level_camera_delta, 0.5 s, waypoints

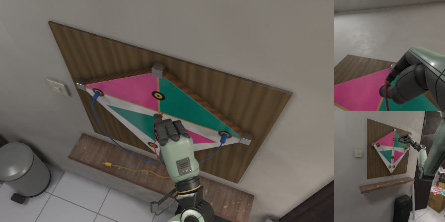R -22 721 405, -34 15 93, -2 -99 15, 0, tips 20 43 148, 22 69 150, 8 54 75, -13 52 67. Camera 2106, 0 85 52, 100 0 0

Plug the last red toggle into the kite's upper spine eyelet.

R486493531509490490501t502517494i503483494m500500500r500500500
